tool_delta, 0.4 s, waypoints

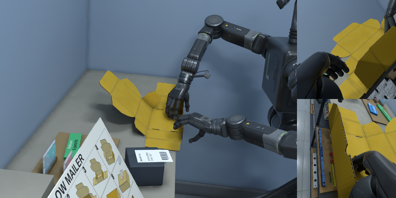R 202 659 1523, 13 99 -4, -63 5 -78, 93, tips 15 -7 124, 21 102 125, 4 100 126, -13 103 122, -27 98 106. L 195 629 1266, -50 81 32, 68 59 -43, 59, tips 15 -10 124, 21 -84 125, 4 -84 125, -12 -84 122, -28 -86 109. Base. Camera 1502, 3 37 93, 100 -8 0

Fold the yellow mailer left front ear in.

R501498509504501500503t501503500i500500500m500513499r500500500l500503499 L498500503500500500499t500500500i500500500m500500500r500500500l500500500 B500500500
